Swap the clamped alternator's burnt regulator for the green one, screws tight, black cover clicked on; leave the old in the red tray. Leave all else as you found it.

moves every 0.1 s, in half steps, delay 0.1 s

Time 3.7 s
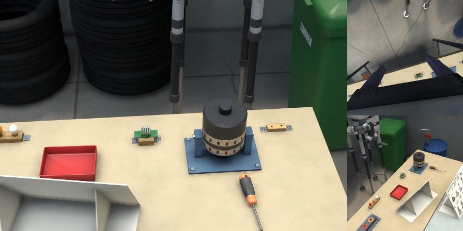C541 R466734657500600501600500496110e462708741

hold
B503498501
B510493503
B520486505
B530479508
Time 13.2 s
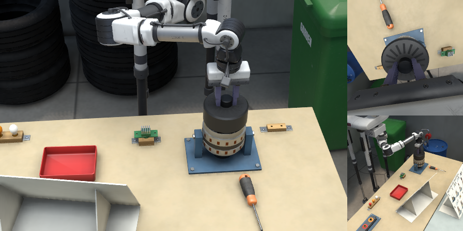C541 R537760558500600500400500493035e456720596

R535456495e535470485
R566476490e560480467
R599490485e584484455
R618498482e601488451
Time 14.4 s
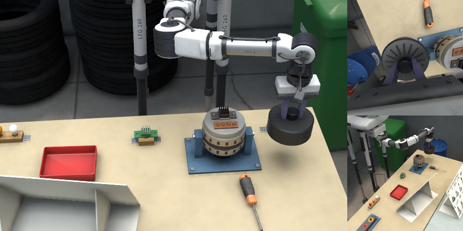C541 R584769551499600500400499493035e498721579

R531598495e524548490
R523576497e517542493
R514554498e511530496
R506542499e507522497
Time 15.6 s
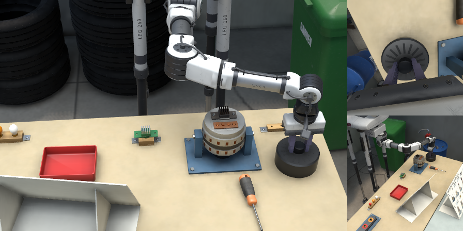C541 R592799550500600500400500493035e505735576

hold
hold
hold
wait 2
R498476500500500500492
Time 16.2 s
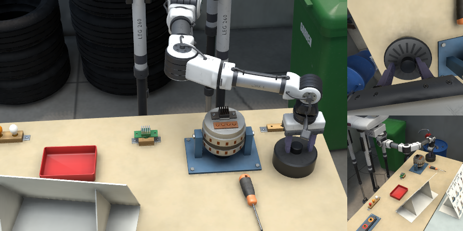C541 R592799550500600500400500493056e505735576

R493450495
R475436482500498500500
R450442468500496500500e465470507
R426468454500494500500e448480508
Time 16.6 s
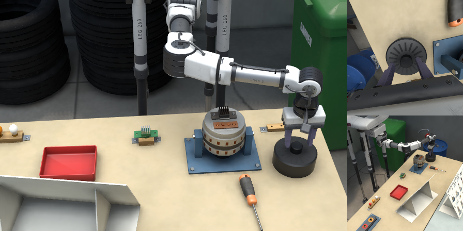C541 R590791548500600500400500492055e503732576

R414496444500494500500e444498507
R406520439500494500500e440514509
R406528439500494500500e444518509
R410530441500494500500e450518510
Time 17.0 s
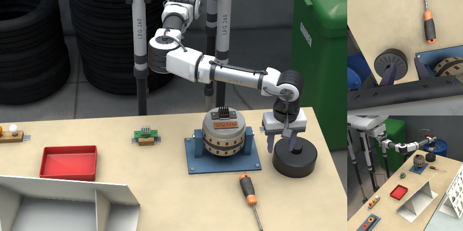C541 R573788537500600500401500488048e491731578

R419528447500494500500e460514510
R436522457
R454514470500498502500
R476506486
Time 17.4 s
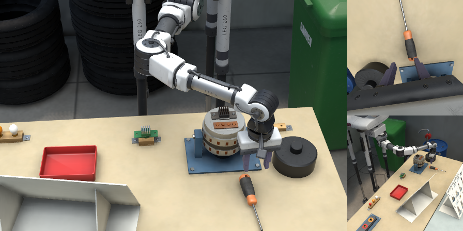C541 R556794526501600500401501484048e483734580

R492504497
hold
hold
hold
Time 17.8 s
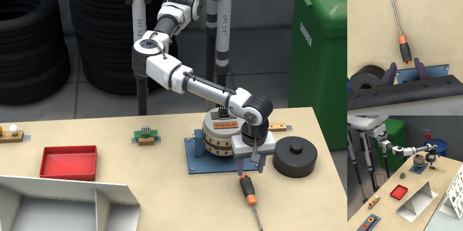C541 R553795524500600500401500484048e481735580

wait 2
R498524500
R494548501
R493560503500498500500
R496552501e492522499
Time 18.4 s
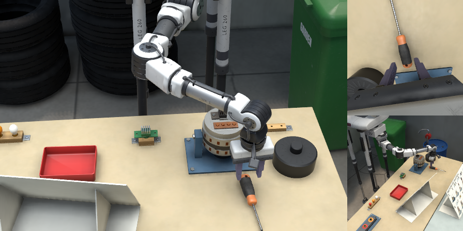C541 R552801524500600500401500483048e481738580

R500546502e498520500
R500540500e500518500
R500526500e500512500
R500508498
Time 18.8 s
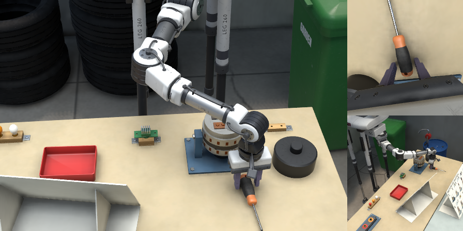C541 R552811525500600500402500483048e481742580

hold
R500500502500500500460
R500500500500500500460
R500500500500500500460
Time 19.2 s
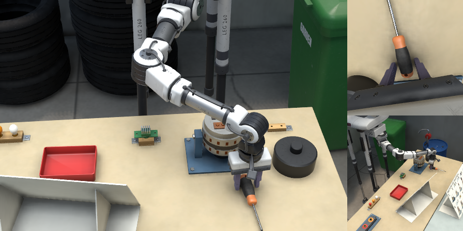C541 R552811525500600500402500483048e481743580

hold
hold
R500500500500500500466
hold
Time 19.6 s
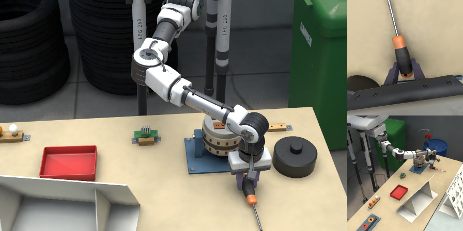C541 R552811525500600500402500483032e481743580

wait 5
R500478500502504498500
R500450500506512499500
R498420502516532499500
R499404504531552499500e530462493
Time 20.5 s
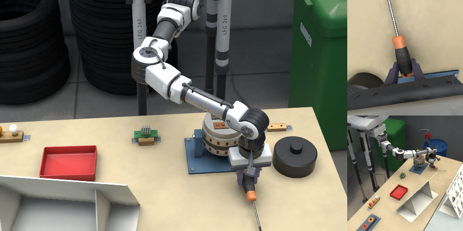C541 R552804525500600503401501489032e481741580

R501394504546568493500e535466493
R503390505555574484500e536482489
R501400506563574473500e519502495
R503412505566574464500e498522502
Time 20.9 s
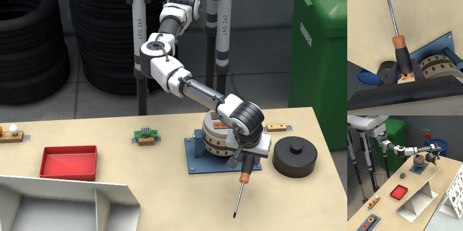C541 R553782526517593533408503539032e487735579

R504430503564572451500
R504444501560570441500e423572524
R502460500551568431500e394604544
R502470498544566426500e388630565
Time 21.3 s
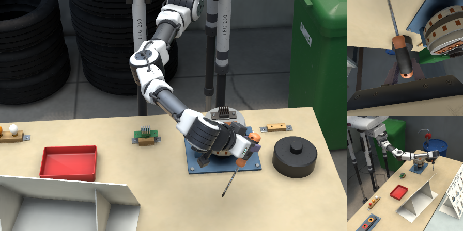C541 R554768526567558547441503581032e480744580

R498478498534560428500e415658578
R497488495524550439500
R496504497514532460500
R498516500507516481500
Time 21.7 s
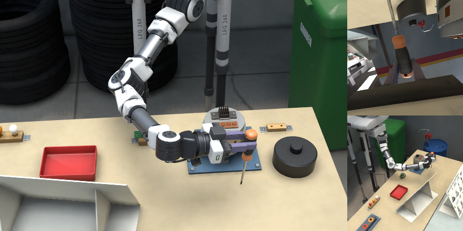C541 R554765526597510521479501598032e463772594

R500528500
R500532500500502498500
R502522500
hold
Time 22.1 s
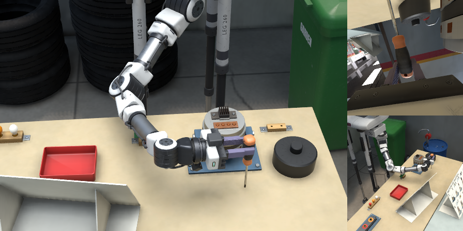C541 R554770526598504517483500599032e462781599

R502506500
hold
R502506500500500502506
R502506500
R498506500
R480508497e492494501
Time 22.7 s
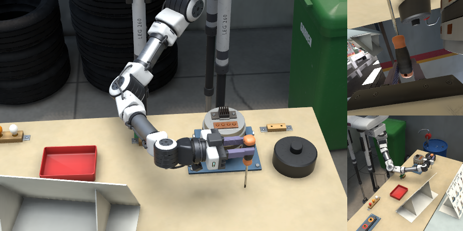C541 R554770526598505517483500599032e462782599

R460512494e485490504
R457514491498500510500
R467516493497500518500
R485516496496500528500
